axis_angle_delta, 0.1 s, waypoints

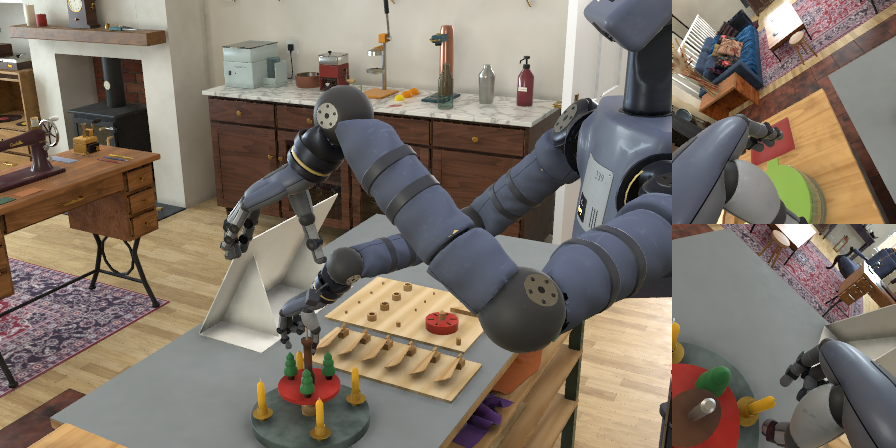R 626 -244 116, 0 -2 -100, 89 -45 1, 24, tips 15 19 125, 15 74 125, 6 43 71, -10 41 63, -21 39 57. L 611 226 521, 0 0 -100, -94 34 0, 96, tips 15 12 123, 21 -106 124, 4 -106 125, -13 -107 122, -28 -104 102. Base. Camera 511 1235 930, 2 -94 -35, -100 -1 -3

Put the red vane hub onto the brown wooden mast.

right position: -4.1 -3.6 2.3; rotation: -0.01 0.00 -1.00 5.5; gripper: 2.5; thumb: 0.0 0.0 0.0; index: 0.0 0.1 0.0; middle: 0.0 0.0 0.3; ring: 0.0 0.0 0.3; little: 0.0 0.0 0.2
left position: -0.1 -0.1 0.0
base: 0.0 0.0 0.0
